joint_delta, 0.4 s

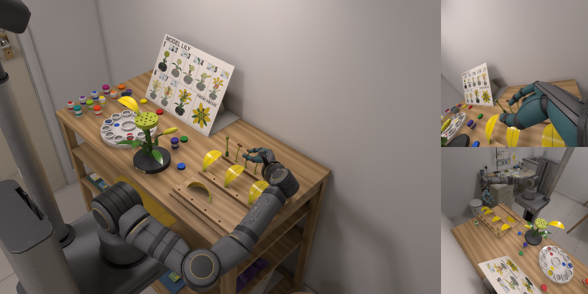R joints 85 107 104 96 131 -64 -156, 495 -53 194, -16 93 -34, 98 12 -13, 7, tips 18 24 105, 19 58 106, 5 29 64. Torso joints 593. Base. Camera -238 -669 1022, 54 55 -64, 71 -70 0

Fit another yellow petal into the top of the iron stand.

R370384437149509237514501t500500500i500500500 B500500500
